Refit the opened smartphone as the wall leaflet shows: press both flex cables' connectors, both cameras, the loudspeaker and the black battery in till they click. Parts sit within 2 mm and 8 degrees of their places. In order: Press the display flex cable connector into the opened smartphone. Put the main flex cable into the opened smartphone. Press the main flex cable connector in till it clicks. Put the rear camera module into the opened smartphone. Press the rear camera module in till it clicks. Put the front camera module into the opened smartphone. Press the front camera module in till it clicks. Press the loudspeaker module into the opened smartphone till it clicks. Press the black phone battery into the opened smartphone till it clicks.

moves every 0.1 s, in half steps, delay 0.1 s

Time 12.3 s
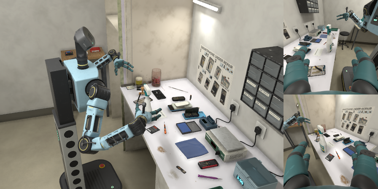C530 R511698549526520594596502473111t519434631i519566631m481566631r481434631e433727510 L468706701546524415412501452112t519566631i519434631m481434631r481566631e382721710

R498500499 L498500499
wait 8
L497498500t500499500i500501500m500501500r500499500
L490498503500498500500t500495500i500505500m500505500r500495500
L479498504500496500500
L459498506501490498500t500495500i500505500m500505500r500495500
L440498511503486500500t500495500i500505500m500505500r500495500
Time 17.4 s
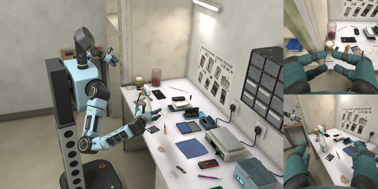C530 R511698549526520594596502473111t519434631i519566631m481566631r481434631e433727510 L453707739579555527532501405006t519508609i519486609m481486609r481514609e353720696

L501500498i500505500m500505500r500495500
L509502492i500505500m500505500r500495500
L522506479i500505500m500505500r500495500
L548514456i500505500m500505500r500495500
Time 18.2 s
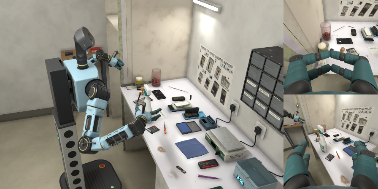C530 R511698549526520594596502473111t519434631i519566631m481566631r481434631e433727510 L467711727579556527532501405000t519504609i519492609m481493609r481507609e357718701

L617536411489474507500t500498499e644502563
L597544426490462510500
L575550432490454510500t500499499i500502498e650520514
L554556433491452508500e628460541
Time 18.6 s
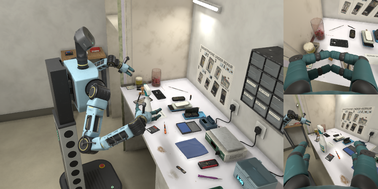C530 R511698549526520594596502473111t519434631i519566631m481566631r481434631e433727511 L486719713571561536547497412000t519504609i519492609m481493609r481507609e378718712

L535564436492452504500e611402566
L520572449494454501500e604382562
R497498500 L512584453495456496500e611390537
L507598447496456492500e626412506
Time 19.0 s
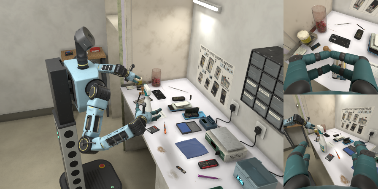C530 R511698549526520594596502473111t519434631i519566631m481566631r481434631e433727511 L493730702557564552570495429000t519504609i519492609m481493609r481507609e400708719

L511584455497460498500e622432485
L517546472493472512500i500502499e597448478
L520506491490484523500e566450484
L517484498487494523500e539456493
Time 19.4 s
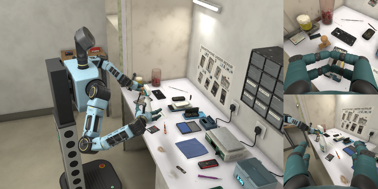C530 R511698549526520594596502473111t519434631i519566631m481566631r481434631e433727511 L496743696544565562584495445000t519504609i519492609m481493609r481507609e420696719

L510482500489498517500t500500499
Li500501498
hold
hold
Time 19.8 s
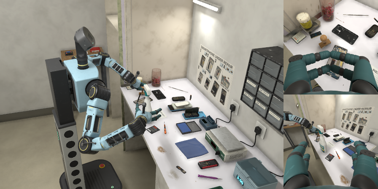C530 R511698549526520594596502473111t519434631i519566631m481566631r481434631e433727510 L497740696537572559585500447000t519505608i519492609m481493609r481507609e425690718

hold
Lt500499500i500502499
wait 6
L496498502
hold
hold
hold
L496508499
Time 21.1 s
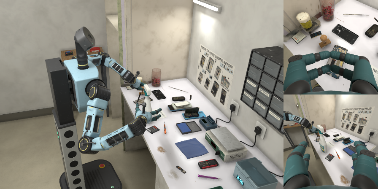C530 R511698549526520594596502473111t519434631i519566631m481566631r481434631e433727510 L497740696537572558585500447000t519505608i519492608m481493609r481507609e424690718

L494518498
L496536499t500499499
L500546503
L514544511500500500500
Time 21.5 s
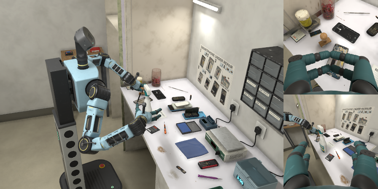C530 R511698549526520594596502473111t519434631i519566631m481566631r481434631e433727510 L497745695537572558585500447000t519505608i519492608m481493609r481507609e425692718

L523536519
L531528525
L533528526t500499500
L531532525
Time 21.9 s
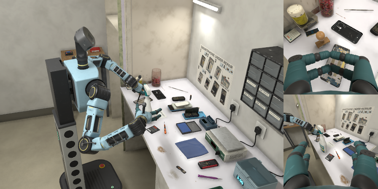C530 R511698549526520594596502473111t519434631i519566631m481566631r481434631e433727510 L501751699536573559585500447000t519505608i519492608m481493609r481507608e426693716

L531538522
L527546521
L523550519
L522544517
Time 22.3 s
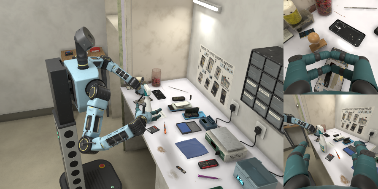C530 R511698549526520594596502473111t519434631i519566631m481566631r481434631e433727510 L507758702536573559585500447000t519505609i519492608m481493609r481507608e428696714

L523534516
L520524513
L515518510
L506516505
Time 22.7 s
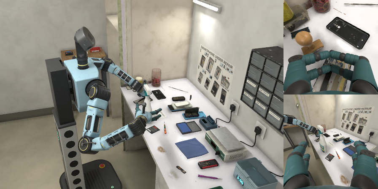C530 R511698549526520594596502473111t519434631i519566631m481566631r481434631e433727510 L511764705536572559585500447000t519505609i519492608m481493609r481507608e430698712

L502514501
L499512502
L499508502
L497506500
